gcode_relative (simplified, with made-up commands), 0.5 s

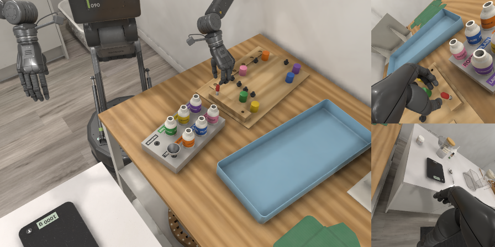R 518 -220 317, 0 0 -100, 100 0 0, 96, tips 15 -12 123, 21 106 124, 4 106 125, -13 107 122, -28 104 102. L 420 402 130, 0 0 -100, -92 -39 0, 26, tips 15 -26 125, 24 -67 125, 7 -67 125, -10 -40 66, -22 -39 59. Base. Camera 1396 43 1081, -62 14 -77, 22 98 0

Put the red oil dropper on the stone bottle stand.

T2 G91 G1 X0.3 Y-1.0 Z-21.0 A0.5 B0.0 C-0.5 S26.2
